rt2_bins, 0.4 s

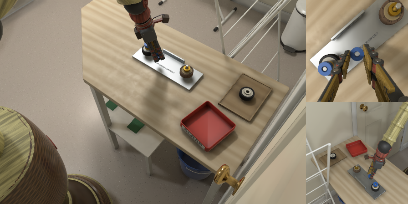R 751 13 83, 22 -14 -97, -53 -85 0, 30. Camera 185 -571 926, 37 42 -83, 71 -70 -3

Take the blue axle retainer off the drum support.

0 128 129 96 128 129 128 174
